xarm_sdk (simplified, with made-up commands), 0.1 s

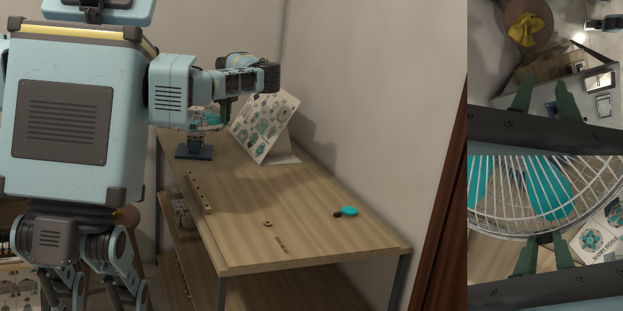R 552 -349 180, -2 -4 -100, 90 -43 0, 23. L 464 221 240, 0 0 -100, -98 17 0, 32. Base. Camera -1245 -502 754, 93 6 -37, 9 -99 7
right.set_servo_cartesian([551.5, -349.3, 179.6, -179.7, 2.4, 64.8])
right.set_gripper_position(180)
left.set_servo_cartesian([464.2, 220.7, 239.7, 179.9, 0.0, -100.0])
left.set_gripper_position(250)
base.move(0.0, 0.0, 0.0)

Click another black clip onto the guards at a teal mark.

right.set_servo_cartesian([549.7, -352.3, 171.8, -179.7, -0.1, 65.0])
right.set_gripper_position(153)
left.set_servo_cartesian([464.3, 220.9, 239.7, 179.9, 0.0, -100.0])
base.move(0.1, 0.0, 0.0)
